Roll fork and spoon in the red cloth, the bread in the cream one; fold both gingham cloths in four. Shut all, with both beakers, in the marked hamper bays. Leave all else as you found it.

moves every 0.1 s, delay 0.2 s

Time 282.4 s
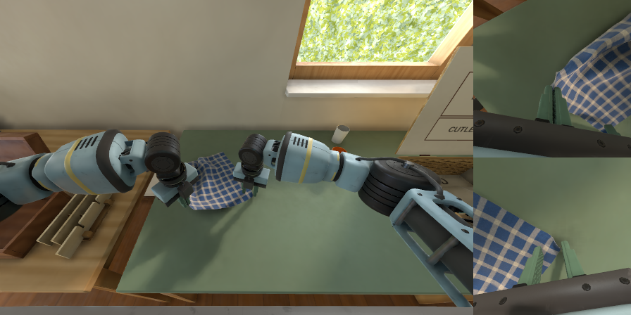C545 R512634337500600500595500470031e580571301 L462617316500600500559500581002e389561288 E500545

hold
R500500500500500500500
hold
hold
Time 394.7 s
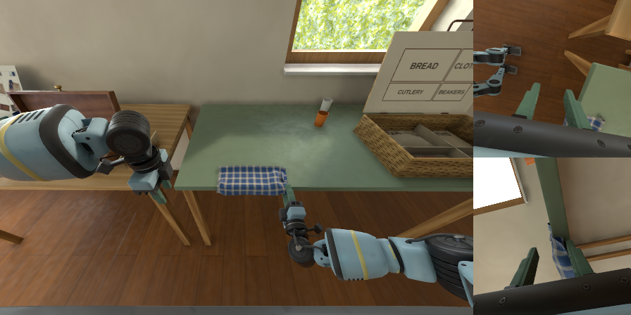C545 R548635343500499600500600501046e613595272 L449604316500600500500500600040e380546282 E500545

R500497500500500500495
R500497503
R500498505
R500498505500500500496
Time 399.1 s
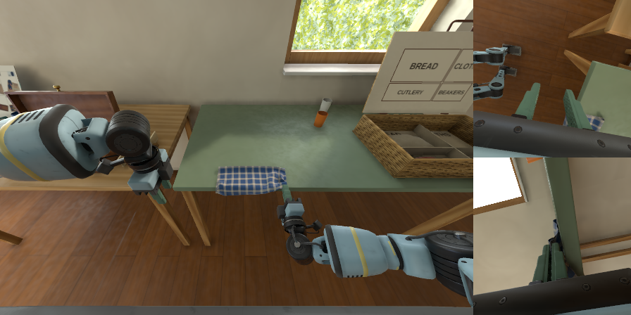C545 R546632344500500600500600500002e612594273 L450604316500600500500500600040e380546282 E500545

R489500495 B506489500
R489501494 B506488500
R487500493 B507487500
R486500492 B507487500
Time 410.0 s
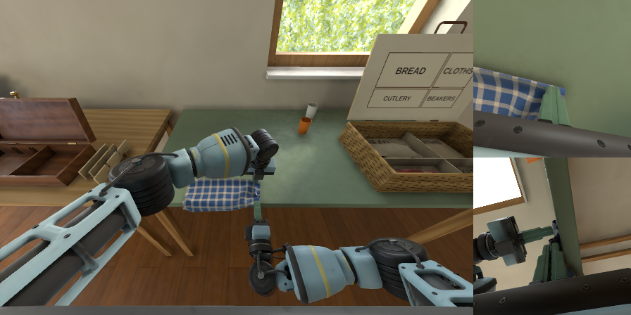C545 R518632327500500600500600500002e592608274 L520632350500599515600500500000e455569301 E500545

hold
L501500499500500500530
L502500499
L503500499
L504500499
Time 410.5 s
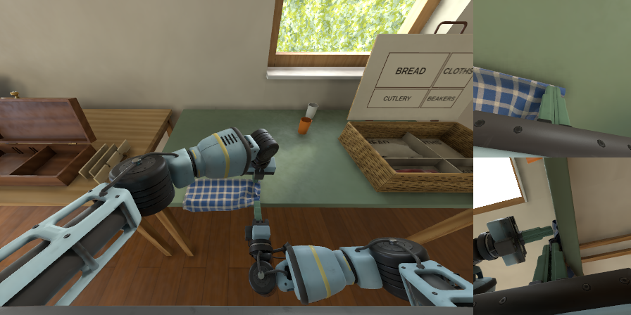C545 R518632327500500600500600500002e592608274 L521631350500599515600500500006e456569301 E500545

L504501498
L503502499
L502503500
L502502500
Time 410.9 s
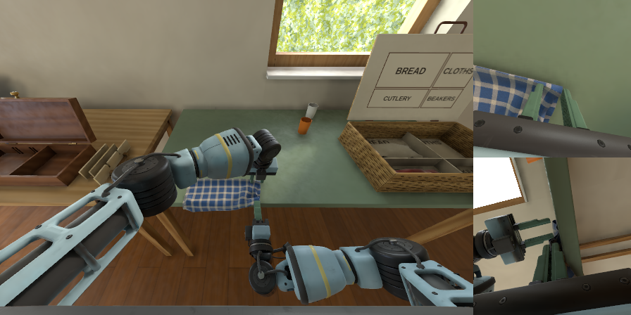C545 R518632327500500600500600500002e592608274 L522632349500599515600500500030e457569300 E500545

hold
hold
hold
L500503500
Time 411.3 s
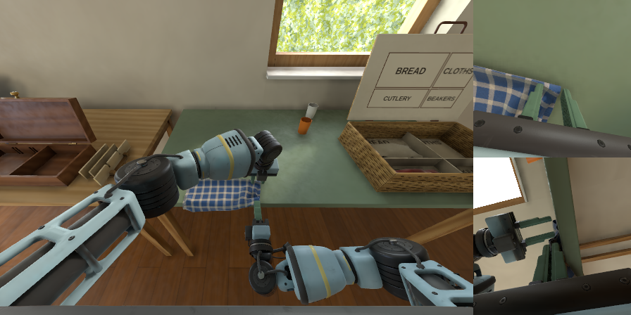C545 R518632327500500600500600500002e592608274 L523632349500599515600500500030e458569300 E500545

L500506500
L500507500499499500500
L500506499
L500504499500500500500
hold
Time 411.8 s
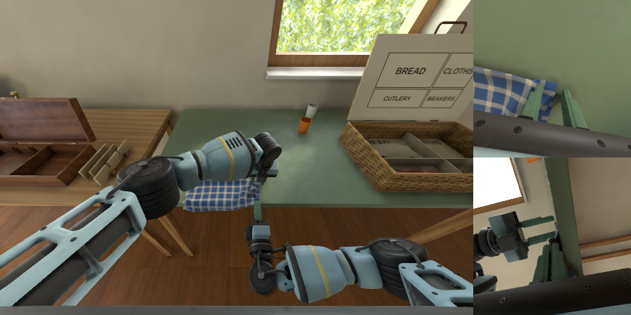C545 R518632327500500600500600500002e592608274 L523634349500599515600500500030e459570300 E500545

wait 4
L499503500
hold
L499504500500500500493
hold
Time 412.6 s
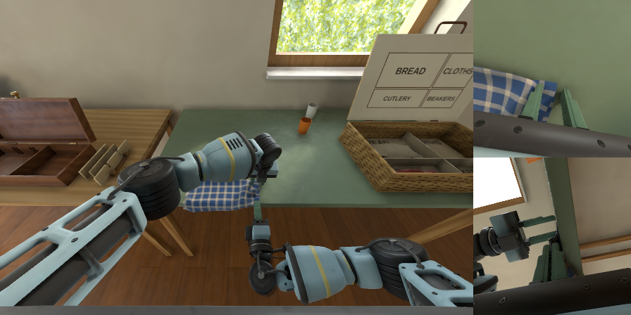C545 R518632327500500600500600500002e592608274 L523635349500599515600500500030e459570300 E500545

hold
hold
L500503500499500500493
hold
hold
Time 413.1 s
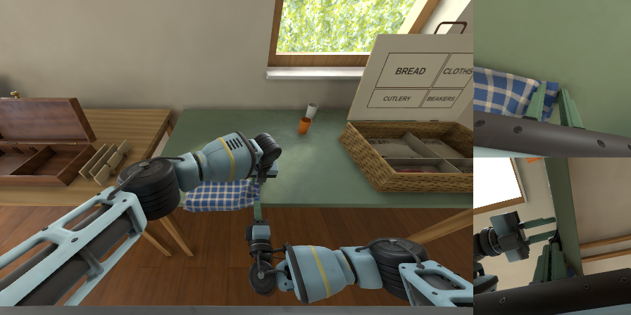C545 R518632327500500600500600500002e592608274 L523635350499599515600501500023e459570300 E500545

hold
L500503500500500499493
L500504500
L499504500
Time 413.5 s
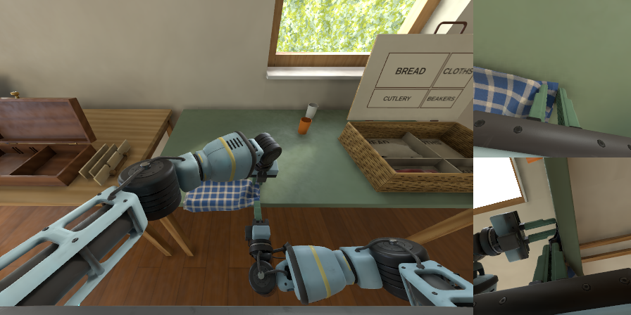C545 R518632327500500600500600500002e592608274 L523635350499599515600501500017e459570300 E500545

hold
L499504500500499500495
L499504500500499500495
hold
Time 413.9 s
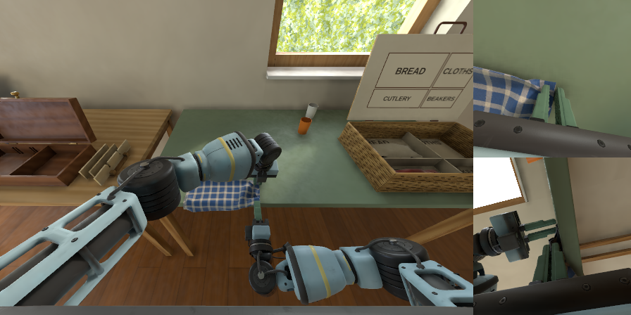C545 R518632327500500600500600500002e592608274 L523635350500599515600500500011e459571300 E500545

L499504500
hold
L499504500500500500490
hold
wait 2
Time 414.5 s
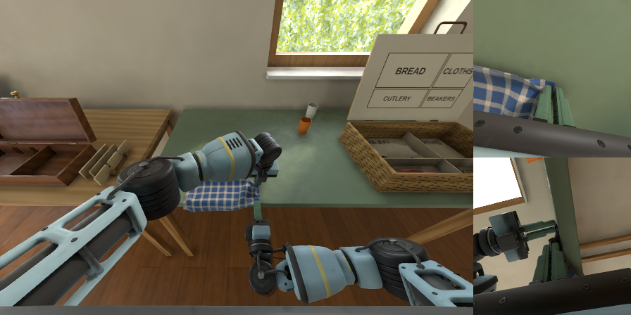C545 R518632327500500600500600500002e592608274 L523634349500599515600500501005e459570300 E500545

L499505500
L499504500
hold
L500505500499500500500
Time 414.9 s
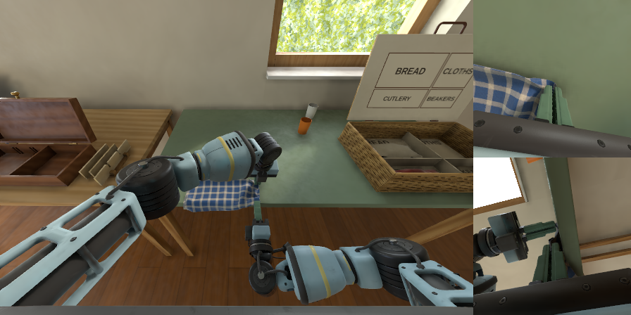C545 R518632327500500600500600500002e592608274 L523634349500599515600500501003e458570300 E500545

hold
hold
R499498500500500496500 L499502501
R499495501500500492500 L498497501499501498500
R498492501500500489500 L497492500499501497500
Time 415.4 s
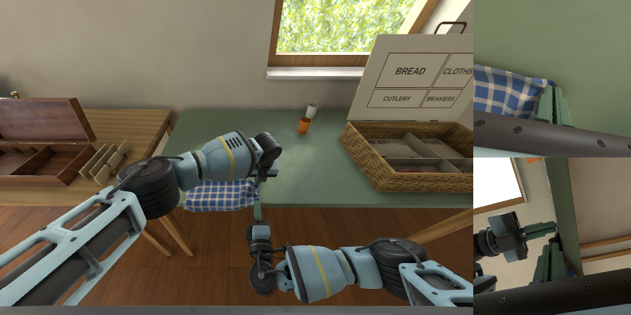C545 R518632327500500600500600500002e592608274 L523634349500599515600500501003e458570300 E500545

R497489500500500486500 L496487500499501496500
R496488499499500484500 L495485500499501496500
R497489500499500484500 L494485501498500496500
R495490501500500485500e494492510 L493486501498500497500
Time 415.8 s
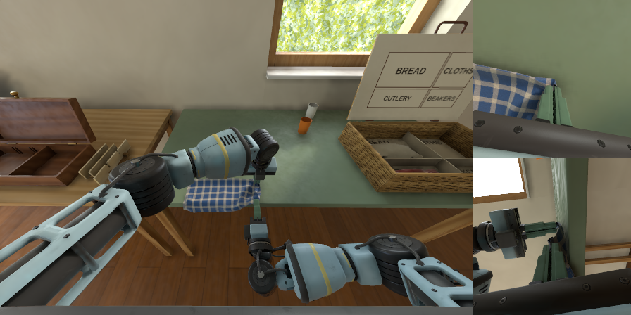C545 R517629327500500600515599500002e591606276 L522630349503599514600497499001e454569301 E500545

R493490500500500484500 L491487501499500497500
R491490500500500484500e493498505 L490488499499501497500
R491491500500500485500e494503500 L489489499499501497500
R491490500500500485500e493502501 L489489500499500497500
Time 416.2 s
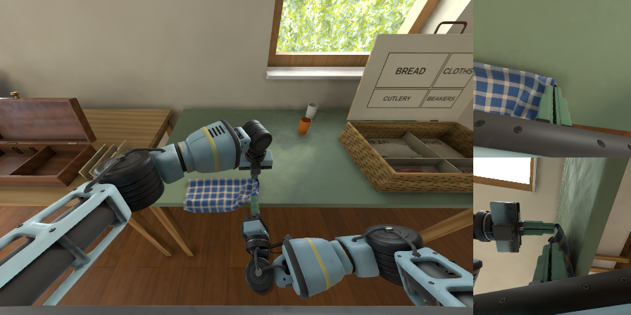C545 R515624327500500600539592500002e589603280 L519624350509599512600492499001e448568302 E500545

R490490500500500484500e492502501 L488491500499500497500
R488491500500500484500e491504500 L487492501499500497500
R487491500500500484500e489503502 L487491500499500497500
R487491500500500485500e489503502 L487492500499500497500
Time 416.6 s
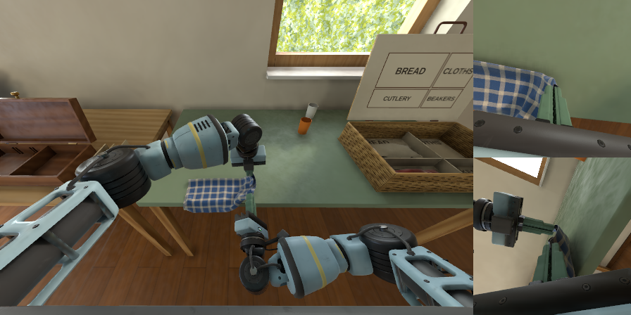C545 R511620327500500600559581500002e586604280 L514620349513599511599487499001e440567303 E500545

R487491501500500485500e489505499 L487493500499501497500
R485493500500499484500e488507496 L486494500499501497500
R484494500500499484500e487506496 L486494500499500498500
R484494500500500485500e485502501 L485495500499500498500
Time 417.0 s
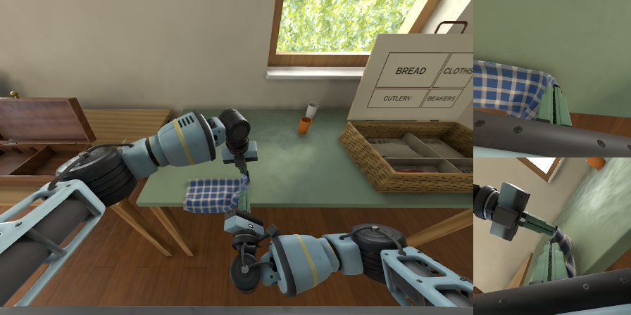C545 R505615327500500600576565500002e582605280 L508616349517598510598483498001e433566303 E500545

R484494500500500485500 L486495500499500497500
R487495500500500487500 L488496500
R490496500500500491500e491501501 L491497500500500498500
R495498500500500495500e495503498 L495499500
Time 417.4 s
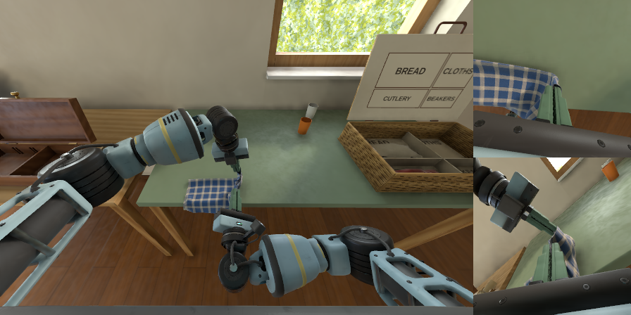C545 R498613327500500600589546500002e575607281 L502613350521597508598479498001e426566302 E500545

hold
hold
hold
L500500500
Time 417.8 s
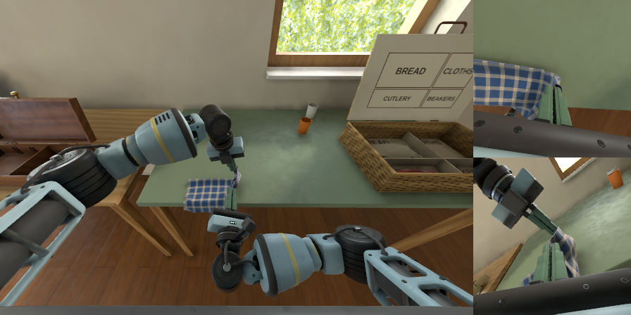C545 R496612327500500600593537500002e573607281 L499613349523597508597477498001e423566302 E500545

hold
B500502500
B500509500
B500517499
B500524499
B500528499
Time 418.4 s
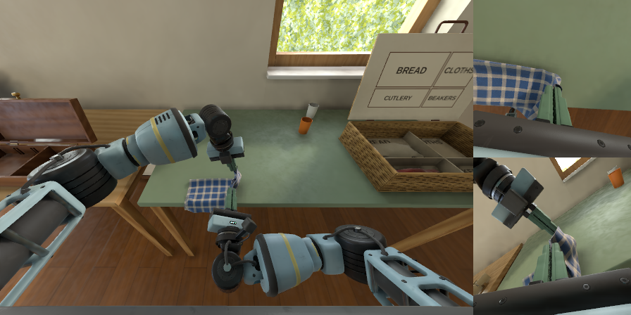C545 R495612327500500600593538500002e573607281 L499613349522597508598478498001e423566302 E500545

B500529499
B500525499
B500519499
B500510499
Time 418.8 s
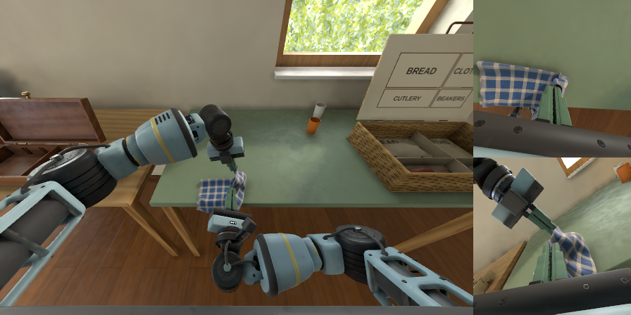C545 R496612327500500600593537500002e575607281 L499613350523597508597477498001e425566302 E500545

hold
hold
hold
hold
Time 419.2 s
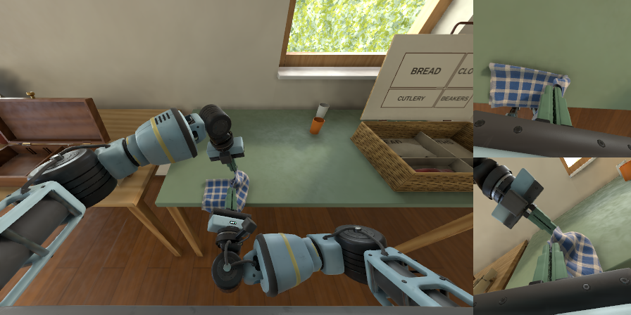C545 R496612327500500600593538500002e573607281 L499613349523597508597477498001e423566302 E500545

hold
hold
hold
R499500500500500496500 L498500500500500499500
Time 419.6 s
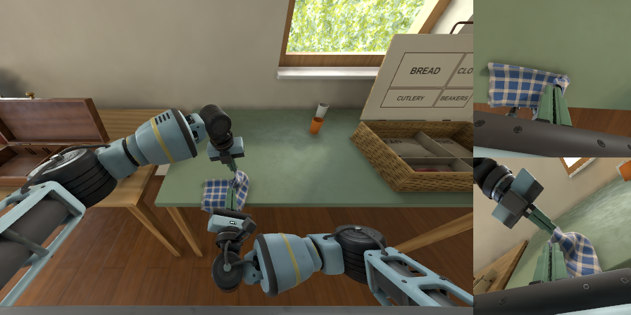C545 R496612327500500600593538500002e573607281 L499613349522597508597478498001e423566302 E500545

R497501499500500492500e497504497 L494501500499500498500
R495502499500500488500e496507494 L491502500499500497500
R493502499500500485500e494503497 L491502499499500496500
R493501499500500484500e493498502 L490501500499500495500
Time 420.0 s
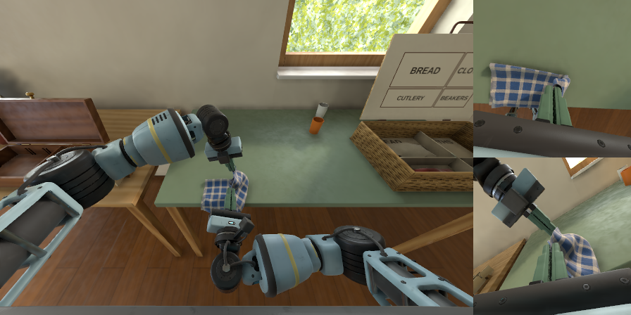C545 R495612326500500600595530500002e572607281 L497613350524597508597476498001e422567301 E500545

R494502499500500484500e494501500 L489501500499500495500
R494503499500500484500e495505496 L489502500499500496500
R493502499499500483500e494503498 L490502499499501496500
R494501499500500483500 L489501500499500495500
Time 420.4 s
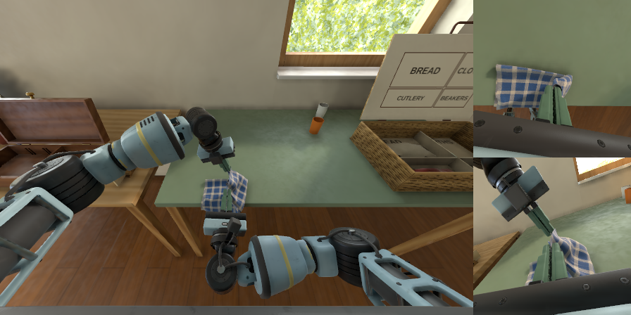C545 R492613326500500600600507500002e570608280 L493613349531595507595470499001e416569299 E500545

R494502499500499484500 L489502500499500495500
R493502499500499484500e494500500 L489503500498500496500
R493502499500500484500e494504495 L490505500499500497500
R494503498500500484500e493503497 L491506500499500498500
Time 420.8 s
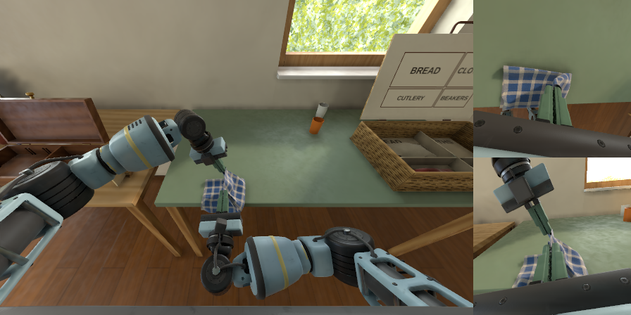C545 R489614326499500600598482501002e567608280 L489614349537593505593463499001e410571297 E500545

R493503498500500484500 L491506499499500498500
R491504499499500483500 L490507500499500498500
R489506499499500483500 L490506501500500498500
R488508498500500484500e488502497 L491507500500500498500
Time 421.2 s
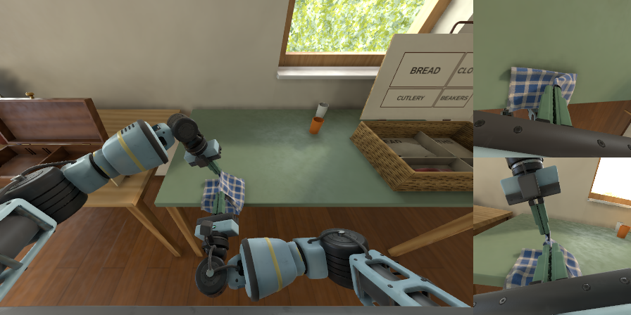C545 R487615325500500600592462500002e564609279 L485616349539592503592461499001e406573295 E500545

R488510497500500484500e488507492 L491507500500500498500
R488511497500499484500e488505493 L492508500500500497500
R487511497500499484500 L492508500
R489511497500500484500 L492509500499500498500
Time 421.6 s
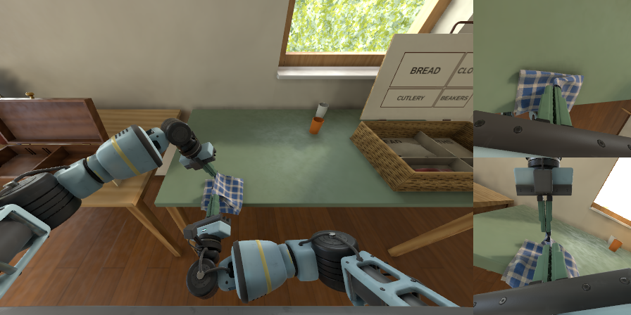C545 R481618324500500600578437500002e559610278 L480620349543590503590457499001e403575293 E500545

R490512497500500484500 L493509500499500498500
R493510497500500487500 L495507501500500498500
R494507497500499490500 L496505502500500498500
R497504498 L498503501
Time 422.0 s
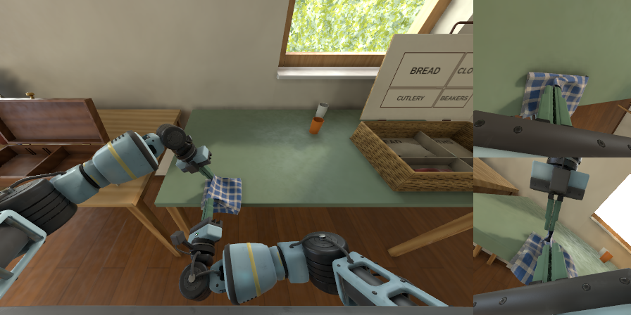C545 R477623324500500600563422500002e553610278 L478623349545589502589455500001e401577291 E500545

L499501501
R500501498499500500500
hold
hold
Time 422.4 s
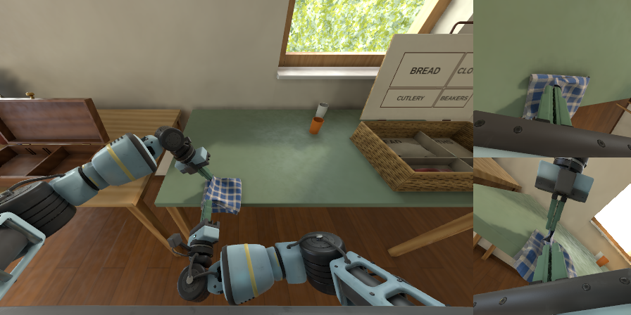C545 R476625323499500600556417500002e552610277 L476625349547588501588453500001e400578290 E500545

hold
R498502499500500497500 L499501501500499499500
R497504500500500493500 L497503500500499498500
R495506500500499490500 L495505500500499497500
R495507500500499488500 L494507500500500497500
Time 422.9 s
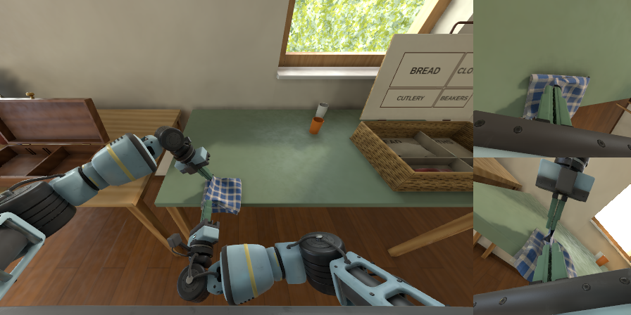C545 R475625323500500600554416500002e551610277 L476625349547588501588453500001e400578290 E500545

R495508501500500486500 L493508500499500497500
R496508501500500486500 L493508500499500496500
R496508500500499486500 L494508499500500496500
R497508500500500486500 L495509499500499496500
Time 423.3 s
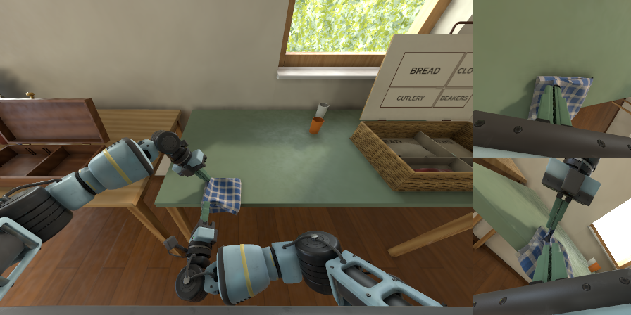C545 R474628323499500600541409500002e548609277 L474627349550587501587450500001e398580288 E500545

R498507500500500488500 L497507499500500496500
R498505500500500491500 L498506499
L499503500500500499500
hold
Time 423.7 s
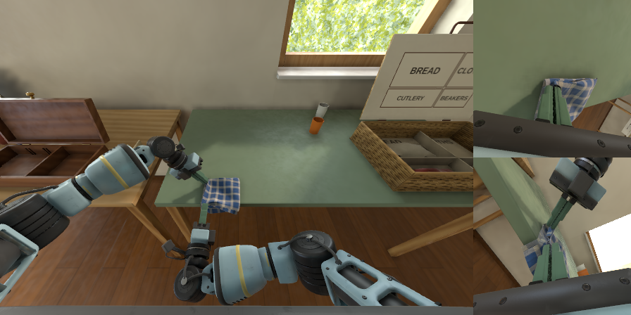C545 R472632323499500600519402500002e546608277 L472631349556583501583444501001e396583285 E500545

hold
R500500500500500500511 L500500500500500500510
hold
hold
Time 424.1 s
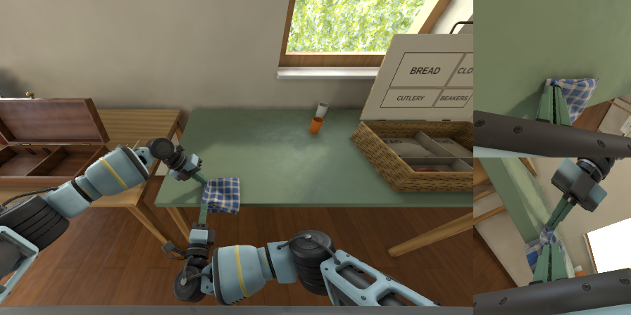C545 R472632324499500600515401500002e545608277 L471631349556583501583444501001e396583285 E500545

hold
hold
hold
L499500500
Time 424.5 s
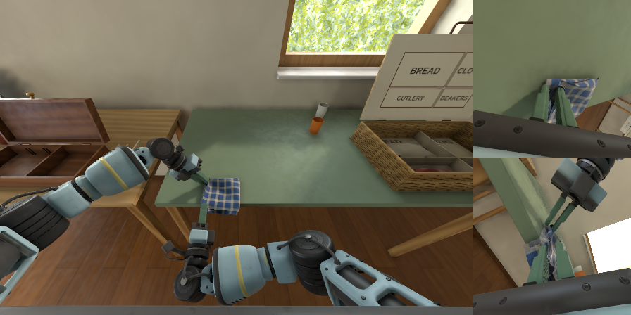C545 R472632324499500600515401500013e545608277 L471632349556583501583444501011e396583285 E500545

R501501496 L495497499
R501501491499500499500 L490493499
R500502486 L486486499
R500502484500500500500 L484480500500501501500
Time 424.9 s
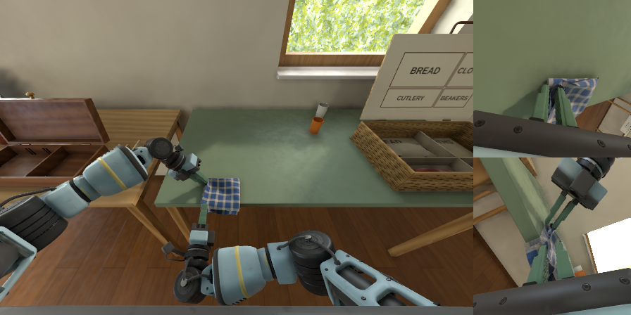C545 R472632322499500600515401500013e546608277 L470631349556583501583444501011e396583284 E500545

R500502483 L484475501499501505500
R500501483 L486473501499500509500e495478507
R500500486 L490476501500500508500
R500500490 L493482500
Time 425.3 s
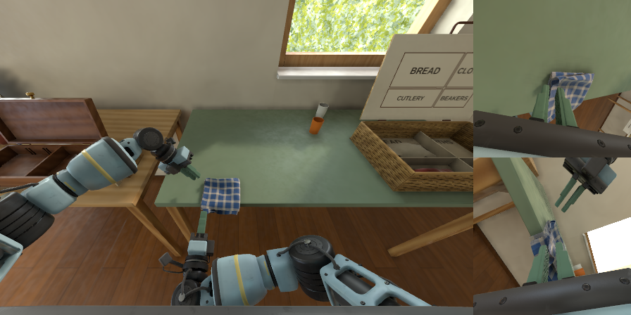C545 R472633316499500600515401500013e546610275 L463622349552585500585448500011e392579284 E500545

R500500494 L496490500
hold
hold
hold
